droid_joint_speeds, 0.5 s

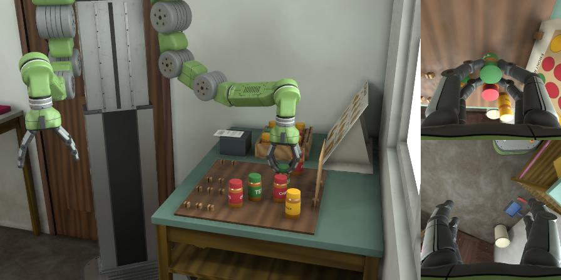R joints 9 -25 87 54 110 159 11, 462 -260 1021, 0 0 -100, 0 100 0, 126, tips 18 -74 147, 18 74 147, -18 74 147, -18 -74 147. L joints 33 6 50 43 137 124 -19, 488 463 897, 0 0 -100, 55 84 0, 20, tips 19 18 146, 18 -18 146, -18 -17 145, -18 17 145. Torso joints 780. Base. Camera 1774 -181 1502, -90 28 -33, 30 95 -2

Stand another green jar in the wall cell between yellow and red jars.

[0.00, 0.00, 0.00, 0.00, 0.00, 0.00, 0.00, 0.00, 0.000, 0.000, 0.000, 0.000, 0.000, 0.000, 0.000, 0.000, 0.000, 0.000, 0.000, 0.000, 0.21, -0.23, 0.55, -0.04, -0.33, 0.50, -0.55, 0.96, 0.001, -0.007, -0.003, 0.000, 0.012, -0.005, 0.000, 0.011, -0.004, 0.000, -0.011, -0.006, 0.000, 0.000, 0.000, 0.000]
